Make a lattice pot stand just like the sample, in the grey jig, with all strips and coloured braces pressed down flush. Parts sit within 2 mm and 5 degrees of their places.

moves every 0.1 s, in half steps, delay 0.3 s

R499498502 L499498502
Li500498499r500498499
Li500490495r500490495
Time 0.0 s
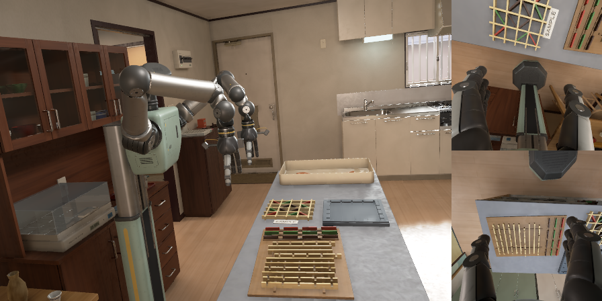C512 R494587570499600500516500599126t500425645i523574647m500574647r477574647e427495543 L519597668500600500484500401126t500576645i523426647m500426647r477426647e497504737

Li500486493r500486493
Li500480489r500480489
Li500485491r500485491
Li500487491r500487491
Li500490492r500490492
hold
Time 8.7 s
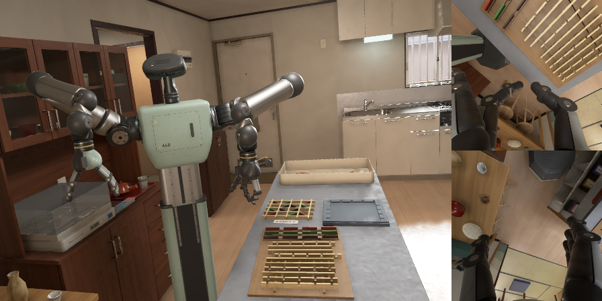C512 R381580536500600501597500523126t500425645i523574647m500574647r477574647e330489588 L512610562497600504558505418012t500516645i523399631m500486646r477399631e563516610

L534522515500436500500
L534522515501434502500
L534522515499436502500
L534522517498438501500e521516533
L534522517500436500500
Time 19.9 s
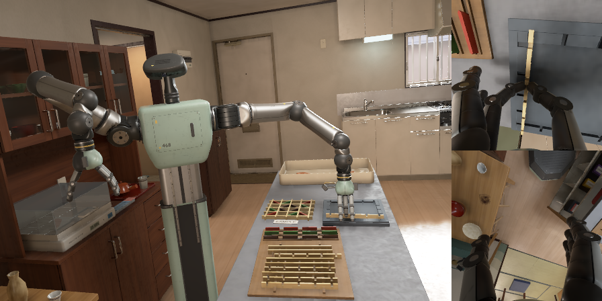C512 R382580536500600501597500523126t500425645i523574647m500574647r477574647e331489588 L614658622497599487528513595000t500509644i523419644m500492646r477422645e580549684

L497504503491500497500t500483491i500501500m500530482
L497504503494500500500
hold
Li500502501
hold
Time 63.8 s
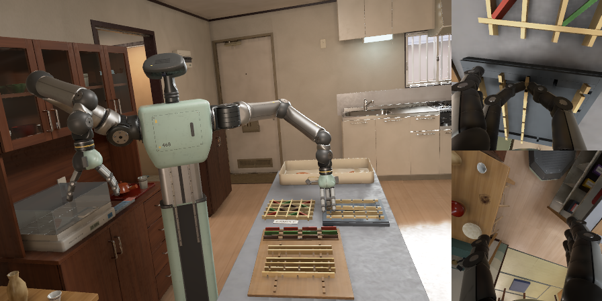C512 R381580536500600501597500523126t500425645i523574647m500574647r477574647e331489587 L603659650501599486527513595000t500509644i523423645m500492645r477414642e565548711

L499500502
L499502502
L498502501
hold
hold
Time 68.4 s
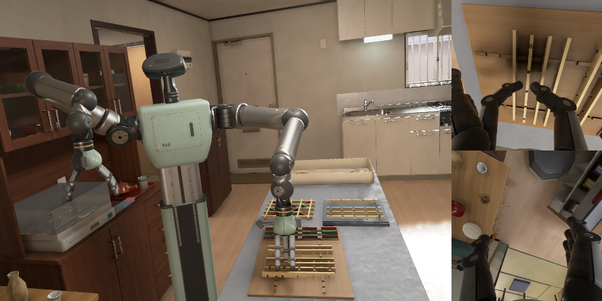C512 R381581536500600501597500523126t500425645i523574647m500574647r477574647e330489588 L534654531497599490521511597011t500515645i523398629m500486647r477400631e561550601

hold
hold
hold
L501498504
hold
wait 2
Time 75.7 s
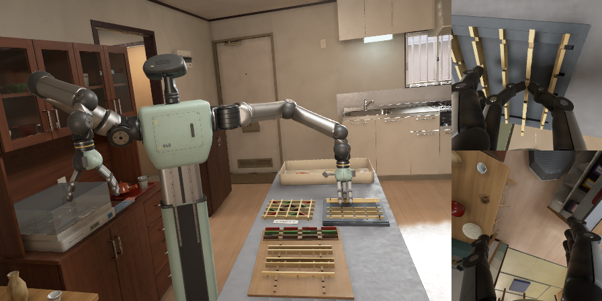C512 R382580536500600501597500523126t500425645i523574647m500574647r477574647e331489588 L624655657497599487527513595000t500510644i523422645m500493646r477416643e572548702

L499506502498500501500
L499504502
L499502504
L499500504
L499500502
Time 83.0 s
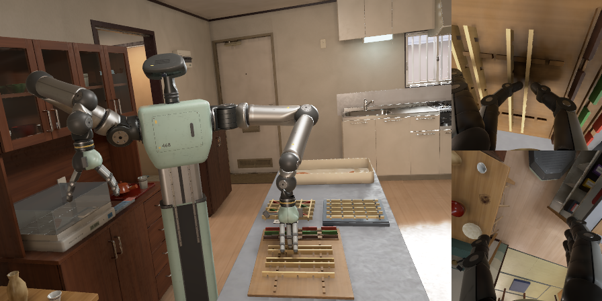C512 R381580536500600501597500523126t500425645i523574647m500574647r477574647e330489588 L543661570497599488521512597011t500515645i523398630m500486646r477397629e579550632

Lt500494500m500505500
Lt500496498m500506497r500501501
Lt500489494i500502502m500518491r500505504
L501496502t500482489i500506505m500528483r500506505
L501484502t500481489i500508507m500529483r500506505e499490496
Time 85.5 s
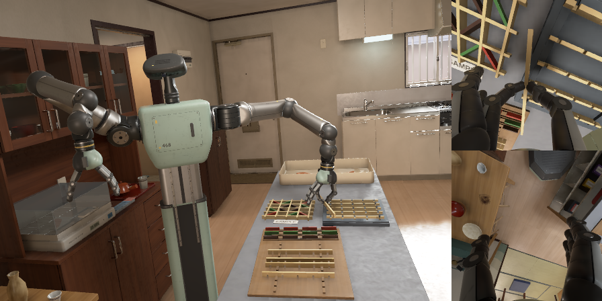C512 R382580536500600501597500523126t500425645i523574647m500574647r477574647e331489588 L600649647488599498599512492000t500508644i523422645m500491646r477420645e571545703

L509518516499508498500
L502510506
L499502502
hold
hold
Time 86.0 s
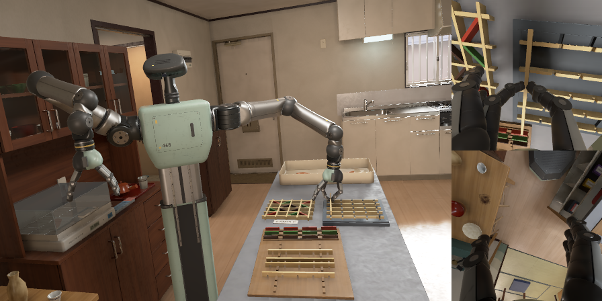C512 R382580536500600501597500523126t500425645i523574647m500574647r477574647e331489588 L608654657488599500596511473000t500508644i523423645m500491646r477420645e572544702

hold
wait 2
L496498499
hold
L498496501500502500500
L498496501
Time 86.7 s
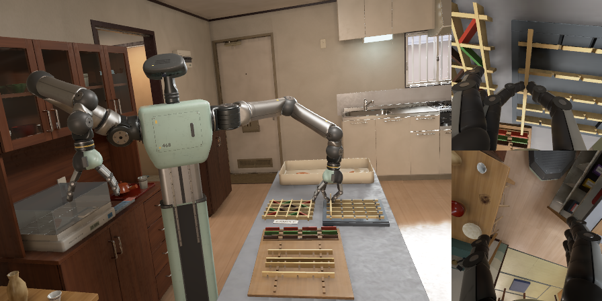C512 R382580536500600501597500523126t500425645i523574647m500574647r477574647e331489588 L608654657489599500596511473000t500508644i523423645m500491646r477420645e572544702

L498498501500500500500
hold
hold
hold
hold
L497500503502500499500
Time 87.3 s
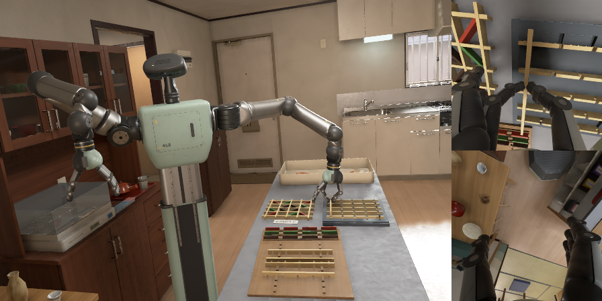C512 R382580536500600501597500523126t500425645i523574647m500574647r477574647e331489588 L608654657489599500595511472000t500508644i523423645m500491646r477420645e572544702

L494502506504500501500
L493504504504500501500
L495506504
L499506502
L502502499e503510497
L502500499
L496500501
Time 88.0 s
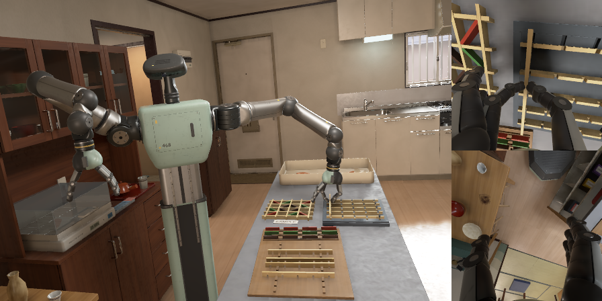C512 R382580536500600501597500523126t500425645i523574647m500574647r477574647e331489588 L607656658488599503595512473000t500508644i523423645m500491646r477420645e573544701

L495502504
L499502502
L501502502498500501500
L498504501496500501500t500482491m500530482r500501500
L496506501
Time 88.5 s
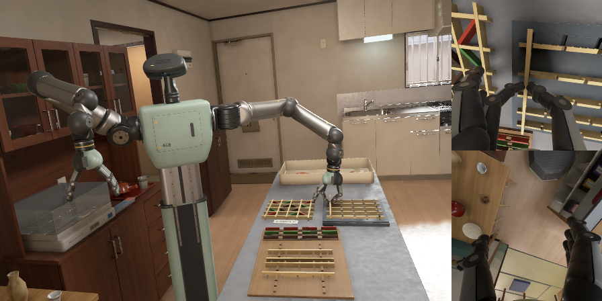C512 R382580536500600501597500523126t500425645i523574647m500574647r477574647e331489588 L608657658488599503595512473000t500508644i523423645m500491646r477420645e573545701

L498504501
L498502499498500501500
L498500499
L498500499
L497502497
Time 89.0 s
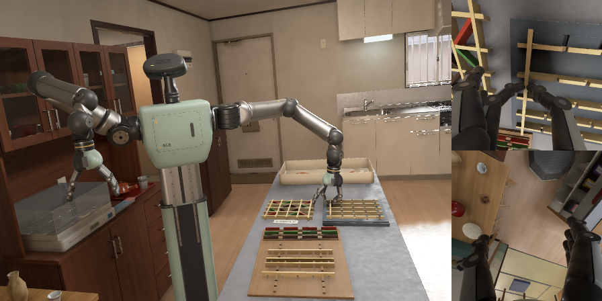C512 R382580536500600501597500523126t500425645i523574647m500574647r477574647e331489588 L608658658487599501595512473000t500508644i523423645m500491646r477422645e573545700

L498502499
L498502501501500502500
L499504502502500506500
L499506502502500506500
L499506502501500504500
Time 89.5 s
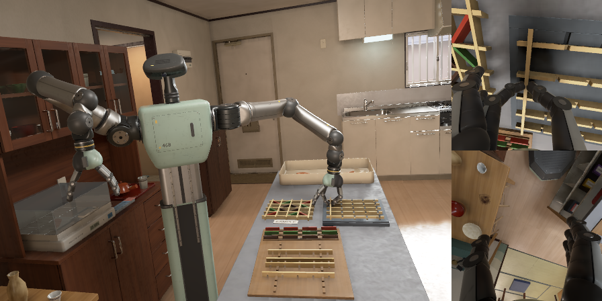C512 R382580536500600501597500523126t500425645i523574647m500574647r477574647e331489588 L608659657487599500595513473000t500508644i523423645m500491646r477422645e573546699

L498502501
hold
L499500502500500500500
hold
hold
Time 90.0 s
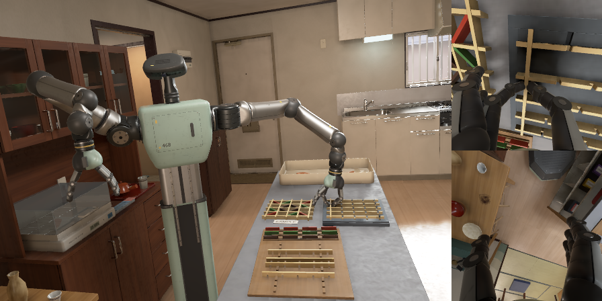C512 R381580536500600501597500523126t500425645i523574647m500574647r477574647e331489588 L608661657483599502595517473000t500508644i523423645m500491646r477422645e575546696

Lt500490495m500518491
L498498501t500499500m500502500
Lt500501500m500499500
hold
Lt500501499m500500499
Lm500499500
Lt500503500m500497500
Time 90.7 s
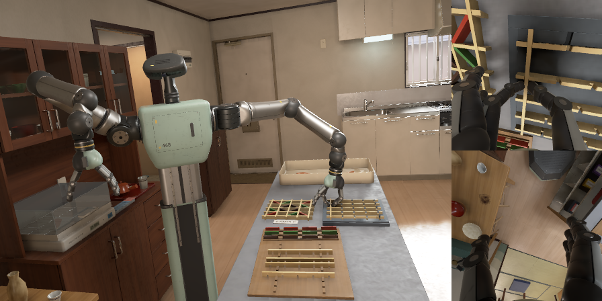C512 R382580536500600501597500523126t500425645i523574647m500574647r477574647e331489588 L608661657483599502595517473004t500511645i523423645m500489646r477422645e575546696

Lt500503500
Lm500497500
Lt500503500i500492496m500499500r500492496
L499494502i500486492r500485491
L499484502i500483489r500484490
L496472499500498500500i500485490r500485490
L488458489500494500500i500489492r500489492
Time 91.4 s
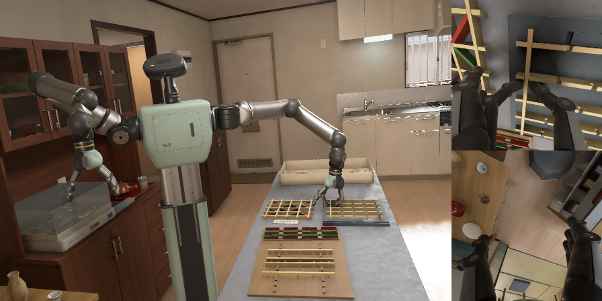C512 R382580536500600501597500523126t500425645i523574647m500574647r477574647e331489588 L608660657483599502595517473011t500514645i523417643m500486646r477415642e575546696

L477452473500486500500i500493495
L458466444502472499500i500495496r500496496e500492500
L440484418501460498500i500496497
L432496406501454498500
L428498401499450498500
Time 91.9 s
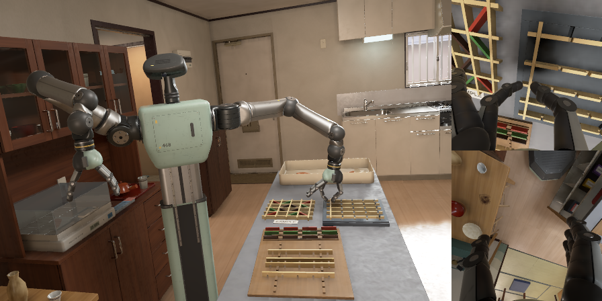C512 R381580536500600501597500523126t500425645i523574647m500574647r477574647e331488588 L603651650483599500597517485011t500515645i523400631m500486646r477399631e573544699

L429498402500450500500
L428498401500450500500
L428498401501450498500r500500501
L429498402501450498500
L428498401500448500500r500500501
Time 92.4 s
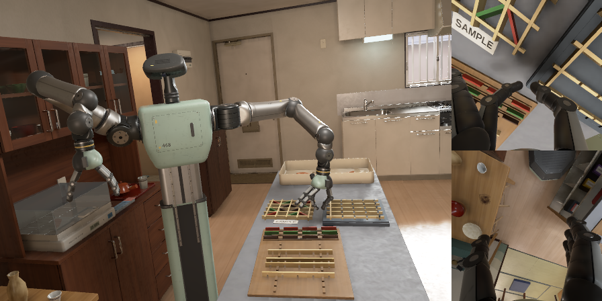C512 R382580536500600501597500523126t500425645i523574647m500574647r477574647e331488588 L584650623486599494594515530011t500515645i523397629m500486646r477398629e577546691

L428498401500448500500
L429498402500450500500
L426498401500450500500r500499499
L426498401502450499500e505498379
L431496404502452499500
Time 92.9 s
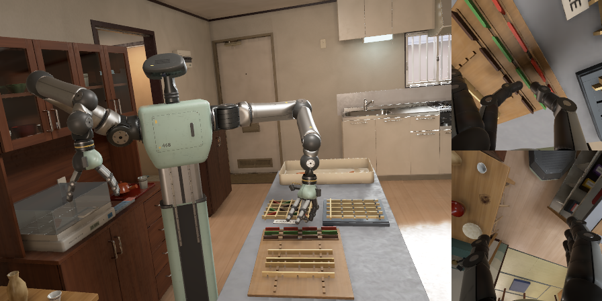C512 R381580536500600501597500523126t500425645i523574647m500574647r477574647e331488588 L565650595491599490570514570011t500515645i523397629m500486646r477399631e583547668

L437496408500454500500
L441500422500458500500r500498498
L454506439500468500500
L465512454500476500500
L477516473498484501500
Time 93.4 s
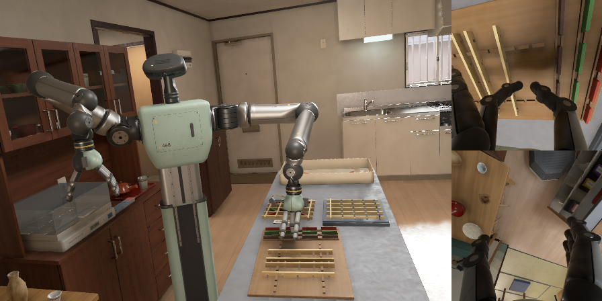C512 R381580535500600501597500523126t500425645i523574647m500574647r477574647e331489588 L546650570495599489533512594011t500515645i523397629m500486646r477399631e581548637

L490516488
L498510499
L499502502500500500500
L499498502
hold
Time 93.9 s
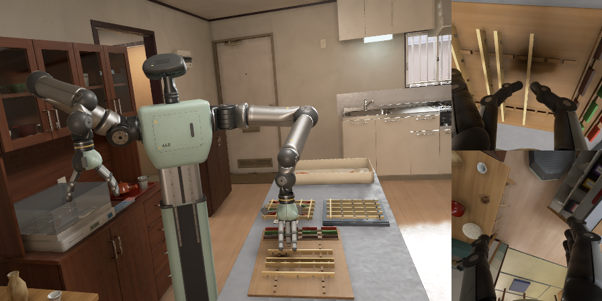C512 R381580536500600501597500523126t500425645i523574647m500574647r477574647e330489588 L541654562496599488521512597011t500515645i523397629m500486646r477399631e578550628

hold
hold
hold
L501498504
hold
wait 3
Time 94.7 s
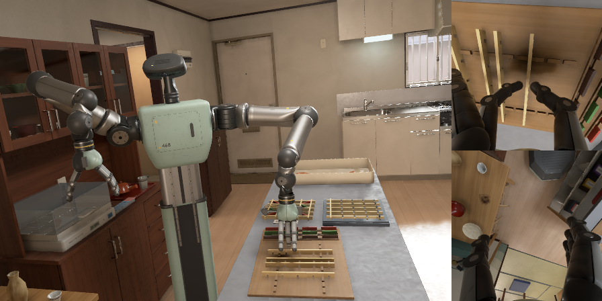C512 R381580536500600501597500523126t500425645i523574647m500574647r477574647e330489588 L541654562496599488521512597011t500515645i523397629m500486646r477399631e578550628

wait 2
L500520500
L502540499499498498500
L502536501
L501516502t500499500r500498498
L499506502t500496500m500504500
L499502502
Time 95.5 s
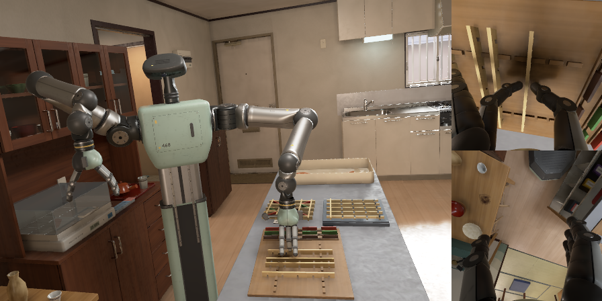C512 R381580536500600501597500523126t500425645i523574647m500574647r477574647e330489588 L542660562497599488520512597011t500515645i523397629m500486646r477399631e577553626

Lt500496500
Lt500496500m500504500
L500500500t500496500m500504500
Lt500498499m500504498
L499496502t500491495i500503502m500516492r500501500e498494494
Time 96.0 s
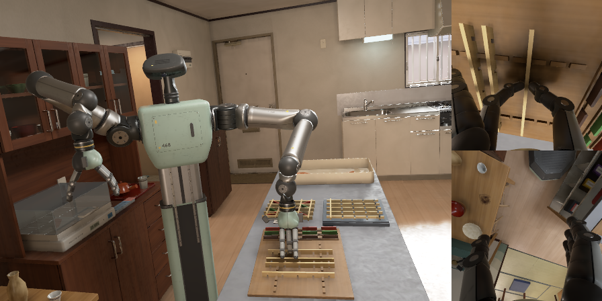C512 R381580536500600501597500523126t500425645i523574647m500574647r477574647e330489588 L542662562497599488520512597004t500511645i523397629m500489646r477400631e577554626

L499486502t500484491i500506505m500526485r500503503e502488499
L501470502t500481489i500506505m500528483r500506505e503486503
L510454512500494500500i500506505r500506504e510480520
L522444525500486500500t500482491i500506505r500506504
L545456553500472500500i500507505m500528484r500505503
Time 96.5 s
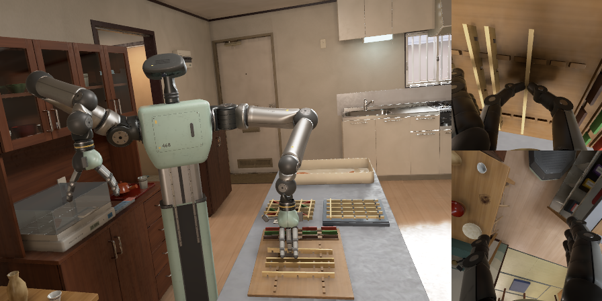C512 R381581536500600501597500523126t500425645i523574647m500574647r477574647e330489588 L542659562497599488520512597000t500509644i523402633m500491645r477404635e577552627

L569472575500458500500i500507505r500507504
L582488590502450499500
L584496592502450499500i500505503r500507504
L587500593500448500500i500503502r500506503
L587500593500448500500
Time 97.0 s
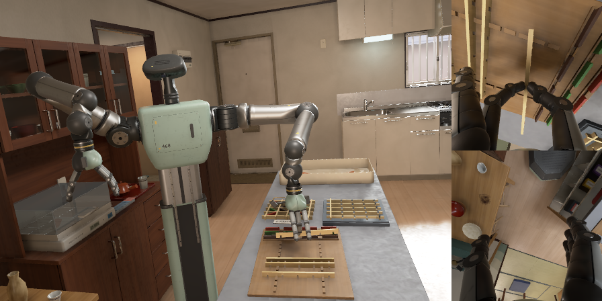C512 R381580536500600501597500523126t500425645i523574647m500574647r477574647e330489588 L556649577501599488490512599000t500509644i523411640m500491645r477413641e583548648

L585498593502448499500i500502501r500504502
L582498592502448499500i500501500r500504502
L582498592502448499500
L584498592501448498500i500502501
L586498591499448498500i500504502
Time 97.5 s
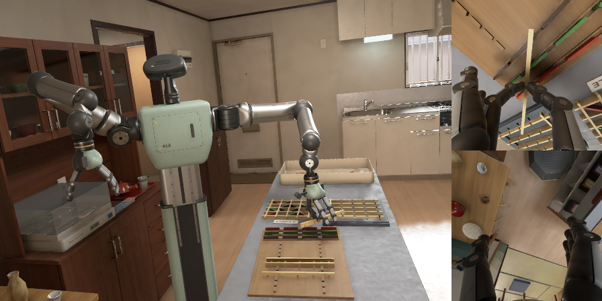C512 R381580536500600501597500523126t500425645i523574647m500574647r477574647e331489588 L580650603506599490444511582000t500509644i523415642m500491645r477420644e582547676

L583498588500450500500e477500555
L577498583502454499500e482504543
L568502573501458498500i500502501
L554510561501466498500
L539514547500474500500
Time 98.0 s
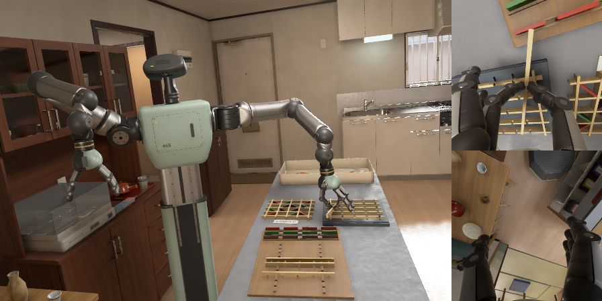C512 R382580536500600501597500523126t500425645i523574647m500574647r477574647e331488588 L604650627509599495412511547000t500509644i523418644m500491645r477422645e576547694

L523516528500486500500
L509518516501494498500
L502510506
hold
hold
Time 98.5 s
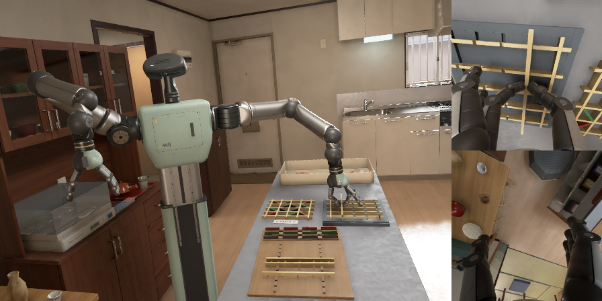C512 R382580536500600501597500523126t500425645i523574647m500574647r477574647e331488587 L614654637511599498404511528000t500509644i523420644m500491645r477422645e575546696

hold
hold
hold
L496498499
L495498497
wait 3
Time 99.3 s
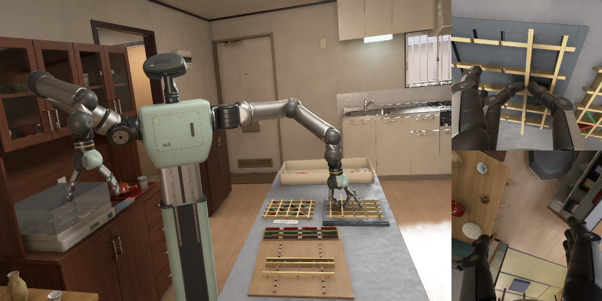C512 R382580536500600501597500523126t500425645i523574647m500574647r477574647e331488588 L614655637511599498405511528000t500509644i523420644m500491645r477422645e575546695

L499496502498498501500
hold
L498498501500500500500
hold
hold
hold
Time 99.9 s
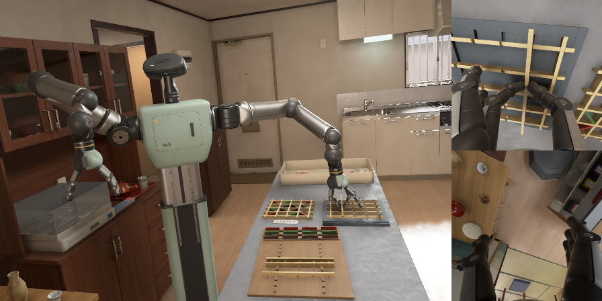C512 R382580536500600501597500523126t500425645i523574647m500574647r477574647e331488588 L614655637511599497404511527000t500509644i523420644m500491645r477422645e575546696

hold
L499498502
L501500504
L501504504
L497506503498500501500
L492502502
L494500502
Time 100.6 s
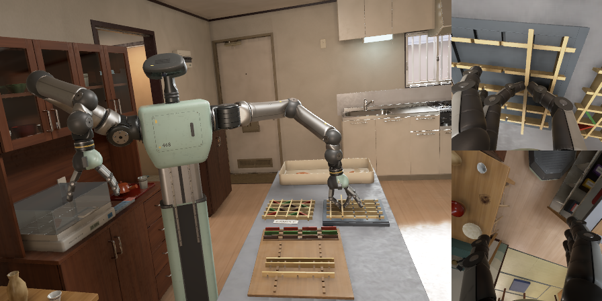C512 R382580536500600501597500523126t500425645i523574647m500574647r477574647e331488588 L614655637511599497404511527000t500509644i523420644m500491645r477422645e575546695

L500500500
L500502500501500498500
L496502501
L496502501502500499500
L499504502
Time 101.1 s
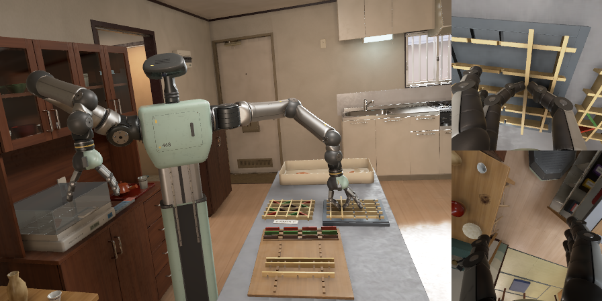C512 R381580536500600501597500523126t500425645i523574647m500574647r477574647e331488588 L614656637510599497404511527000t500509644i523420644m500491645r477422645e575546695

L499504502502500499500
L497504503
L497502503502500499500
L499500504
L500500506
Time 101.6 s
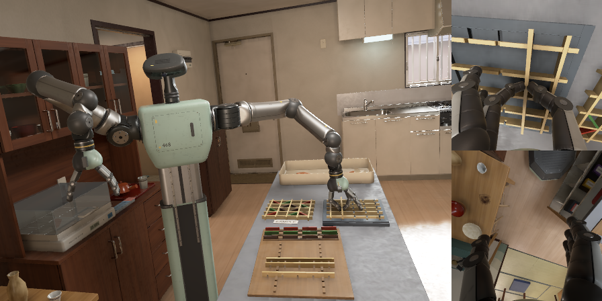C512 R382580536500600501597500523126t500425645i523574647m500574647r477574647e331488587 L614658637511599498404511527000t500509644i523420644m500491645r477422645e576546694

L500500506
L499502504
L498502501
L498506499
L498508499
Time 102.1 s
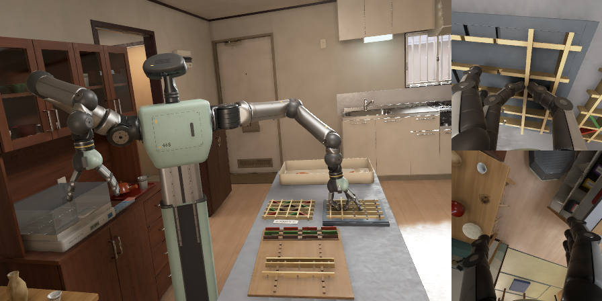C512 R381580536500600501597500523126t500425645i523574647m500574647r477574647e331488588 L614659638511599499404511527000t500509644i523420644m500491645r477422645e576546693

L498508501
hold
L498500501
hold
hold
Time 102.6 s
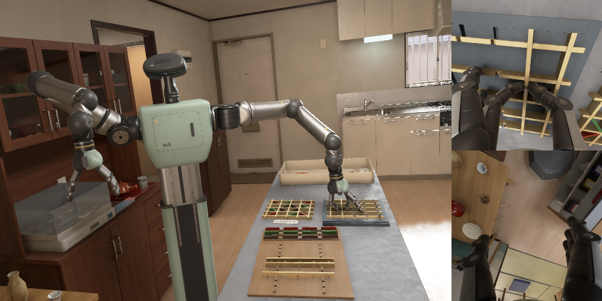C512 R382580536500600501597500523126t500425645i523574647m500574647r477574647e331488587 L614661638511599499404511527000t500509644i523419644m500491645r477422645e577546692

L498498501t500489495m500518491
Lt500498499m500503499
Lt500501500m500499500
hold
L498498501t500501500
Lt500501500m500500499
Lt500502500m500499500
Li500499500
Li500499500m500499500
Li500501500
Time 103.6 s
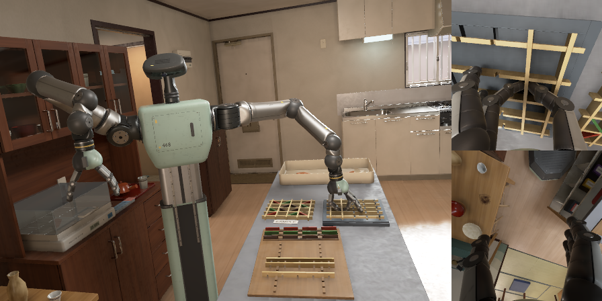C512 R382580536500600501597500523126t500425645i523574647m500574647r477574647e331488587 L614661638511599499404511527005t500511644i523419644m500489646r477422645e577546692

Li500501500
hold
hold
L499498502m500501500
hold
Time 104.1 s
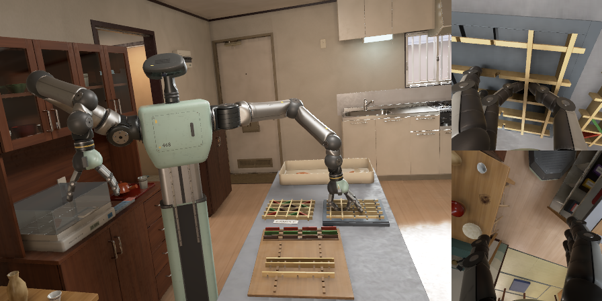C512 R382580536500600501597500523126t500425645i523574647m500574647r477574647e331488588 L614661638511599499404511527006t500512644i523419644m500489646r477422645e577546692

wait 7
Lt500503500i500499500m500497500r500498499
Lt500504500i500488493m500496500r500487493
Lt500505501i500487493m500496501r500482489
Li500487491m500497501r500482488
Li500488491r500487491
Li500491493r500491493
Lm500499500
Lt500501500
